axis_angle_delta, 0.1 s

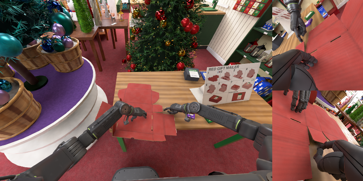R 485 -283 6, 2 8 -100, 70 71 7, 0, tips 28 66 79, 24 93 102, 4 34 54, -9 32 49, -19 32 46. L 453 -39 13, 2 -3 -100, -20 98 -3, 81, tips 14 10 102, 18 -89 104, 3 -90 105, -11 -90 102, -23 -88 86. Base. Head -3 49. Camera 128 -5 686, 66 -3 -75, -5 -100 0

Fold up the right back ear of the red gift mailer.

right position: 0.4 1.6 0.4; rotation: 0.83 -0.56 0.00 1.8; thumb: 0.0 0.0 0.0; index: 0.0 0.0 -0.1; middle: 0.0 0.0 0.0; ring: 0.0 0.0 0.1; little: 0.1 -0.1 0.1
left position: 0.0 0.2 -0.9; rotation: 0.83 0.49 0.26 0.8; gripper: 7.2; thumb: 0.0 -0.5 0.1; index: 0.0 0.0 0.0; middle: -0.1 1.0 0.2; ring: 0.0 0.0 0.0; little: 0.0 0.0 0.0
base: 0.0 0.0 0.0
